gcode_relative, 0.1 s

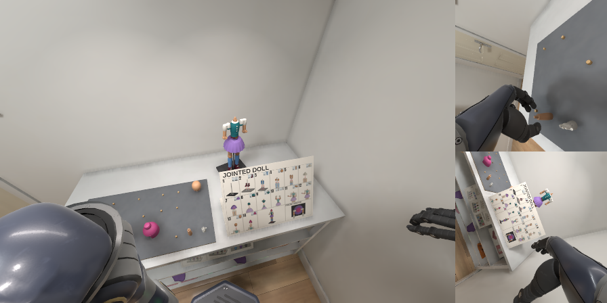R 358 -363 374, 30 -17 -94, 51 86 0, 96, tips 15 -12 123, 21 106 124, 4 106 125, -13 107 122, -28 104 102. L 57 615 69, -41 8 -91, -20 -98 1, 29, tips 16 -25 125, 24 -69 126, 6 -69 125, -10 -41 66, -22 -39 59. Base. Camera 109 30 729, 69 27 -68, 36 -93 0

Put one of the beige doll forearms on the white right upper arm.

T2 G91 G1 X-0.4 Y0.1 Z-8.3 A0.0 B0.0 C0.0 S28.5
